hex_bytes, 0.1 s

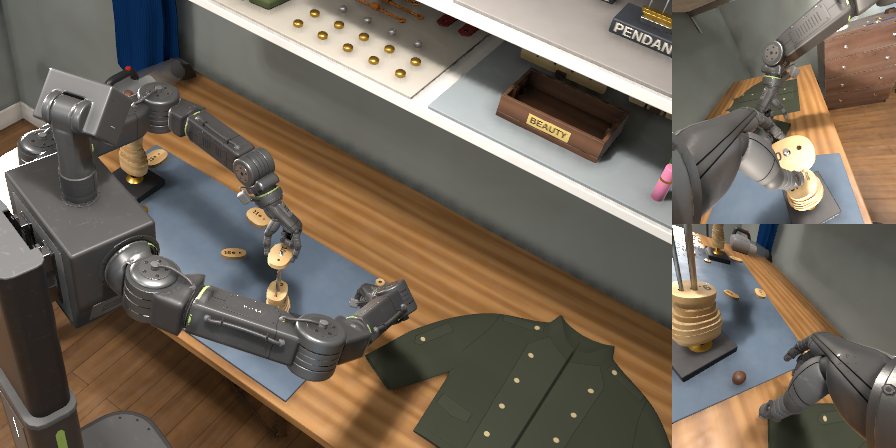R 211 1422 1173, -24 97 -1, -2 0 100, 45, tips 13 0 105, 13 78 106, 6 36 62, -8 34 55, -18 33 50. L 25 1297 1221, -10 91 -40, -97 0 24, 30, tips 12 -10 105, 13 -67 105, 5 -38 53, -8 -36 47, -18 -35 43. Base. Camera 1596, 8 70 71, 99 -11 0

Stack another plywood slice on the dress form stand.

80080080080080080073D8008008008008008008008008008008008008008008007E37FB837801812811D128087E87F97FA81E7FA800800800800800800800800800800800800
